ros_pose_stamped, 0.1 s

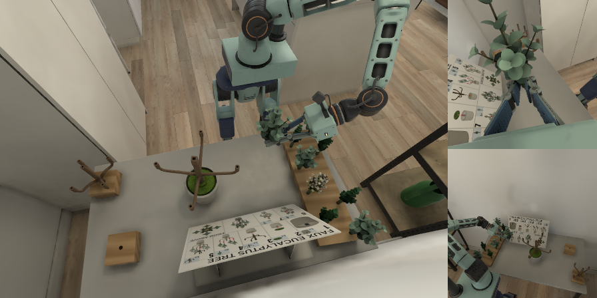R 424 -56 282, -9 -87 -48, -99 11 -1, 11. Base. Camera 756 -263 843, -51 8 -86, 21 98 -3
pose: {position: {x: 0.4243, y: -0.0559, z: 0.2823}, orientation: {x: 0.571, y: -0.641, z: 0.344, w: 0.379}}
gripper: {position: 0.0115}
base: {forward: 0.0000, left: 0.0000, turn_left: 0.000}

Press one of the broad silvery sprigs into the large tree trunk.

pose: {position: {x: 0.4013, y: -0.1024, z: 0.2893}, orientation: {x: 0.543, y: -0.666, z: 0.327, w: 0.394}}
gripper: {position: 0.0003}
base: {forward: -0.0002, left: 0.0001, turn_left: 0.000}
